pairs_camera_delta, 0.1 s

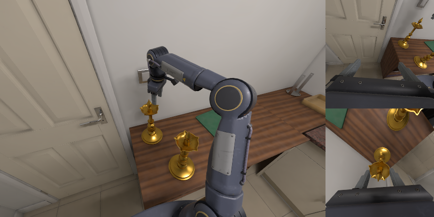R -29 -53 658, -5 66 75, -41 67 -62, 56. L -366 312 296, -5 -9 99, 98 -17 4, 110. Base. Head -19 41. Camera 1597, 0 -75 -66

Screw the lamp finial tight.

R: position x=+39 y=+19 z=-25 rotation rx=+5.5 ry=-3.9 rz=-0.8 | L: position x=+0 y=+0 z=+0 | base forward=+0 left=+0 turn_left=+0.0
